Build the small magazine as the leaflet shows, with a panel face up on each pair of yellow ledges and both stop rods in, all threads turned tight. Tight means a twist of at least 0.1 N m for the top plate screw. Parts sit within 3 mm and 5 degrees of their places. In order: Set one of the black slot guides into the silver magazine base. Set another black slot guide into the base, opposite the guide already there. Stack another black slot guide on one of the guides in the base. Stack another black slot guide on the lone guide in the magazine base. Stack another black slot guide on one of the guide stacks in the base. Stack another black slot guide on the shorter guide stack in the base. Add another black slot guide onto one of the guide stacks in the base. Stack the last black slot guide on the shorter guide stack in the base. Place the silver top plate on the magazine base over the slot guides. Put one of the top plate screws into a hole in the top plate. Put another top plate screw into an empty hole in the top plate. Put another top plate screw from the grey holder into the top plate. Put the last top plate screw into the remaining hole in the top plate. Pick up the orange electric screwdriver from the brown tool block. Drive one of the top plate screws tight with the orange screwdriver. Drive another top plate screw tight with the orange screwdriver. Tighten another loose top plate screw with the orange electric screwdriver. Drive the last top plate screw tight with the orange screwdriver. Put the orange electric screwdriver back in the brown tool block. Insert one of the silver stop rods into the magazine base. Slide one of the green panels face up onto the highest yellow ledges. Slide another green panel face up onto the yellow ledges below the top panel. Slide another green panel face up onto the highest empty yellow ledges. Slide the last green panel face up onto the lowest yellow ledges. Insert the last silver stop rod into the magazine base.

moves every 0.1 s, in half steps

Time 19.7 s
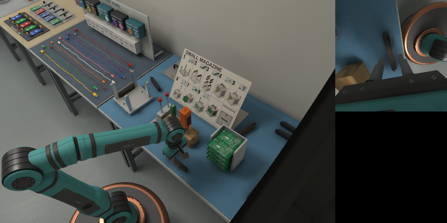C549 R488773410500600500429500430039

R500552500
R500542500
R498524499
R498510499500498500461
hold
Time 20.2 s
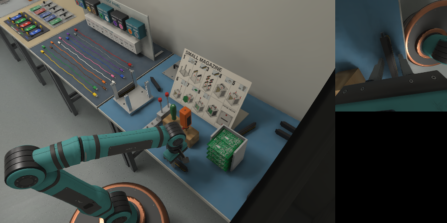C549 R488781410500600500429500430039

hold
R499498498
R499496498
R499482498
R497464503502502499500
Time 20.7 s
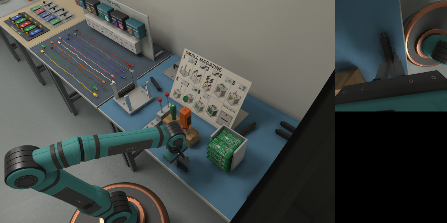C549 R488780410499600500429499429017

R489442520501508498500
R476428543499518498500
R460422577500530500500
R447424603500538500500
R437428620502546501500
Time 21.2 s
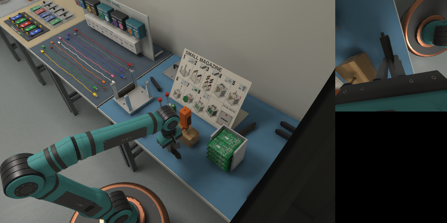C549 R482765423501600499418500443017

R432432628502552499500
R429438632502562501500
R430446634502570501500
R429452637502574501500
R429456637502576501500
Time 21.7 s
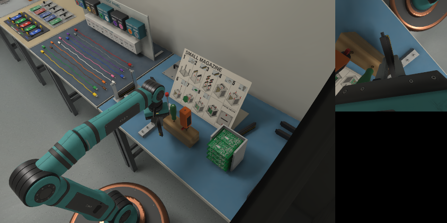C549 R469755448500600499402500481017

R427456637502578501500
R427456637502578499500
R427458637502580499500
R427458637502578499500
R427458639502572501500
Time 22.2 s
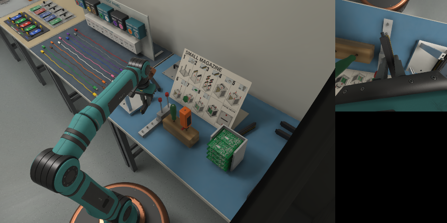C549 R453745480501600499409501542017

R427458639502562501500
R430458634502554501500
R433464623501548502500
R447478599501540502500
R461496572500528500500
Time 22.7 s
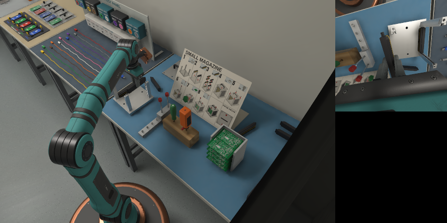C549 R440738506500600499430500572017

R479516539502516499500
R490528517
R499524502
R499514498
hold
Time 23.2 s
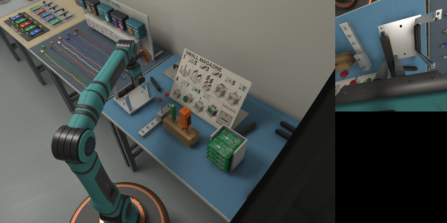C549 R438742509500600500434500575017

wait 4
R501496498
hold
hold
R501508498
R501518498
R501528498
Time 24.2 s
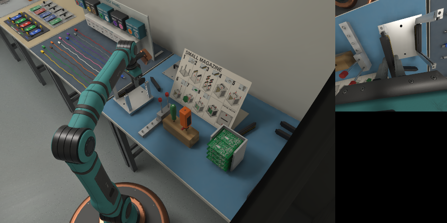C549 R438744509500600500434500575017

R501534498
R501554498
R501576498
R499596498
R499604498
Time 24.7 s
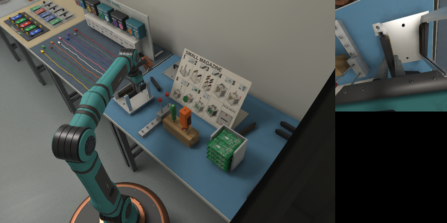C549 R438757509500600500434500575017

R499600498
R499588496
R501566496
R501546496
R501524496
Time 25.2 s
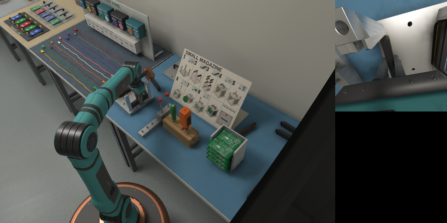C549 R438775509500600500433500575017

R501510496
hold
hold
R501502496500500500513
hold
hold
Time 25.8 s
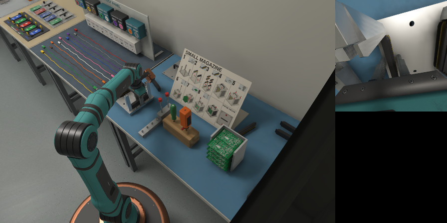C549 R438776509500600500433500575030

R499498498
R499488498
R500474500
R499444498
R499408498
R503376503500496500500
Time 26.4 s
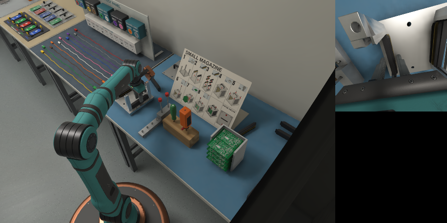C549 R438769509500600500433500575030

R508356514500488500500
R519364532500476500500
R528384553500460500500
R536420565498450501500
R537456571498446501500
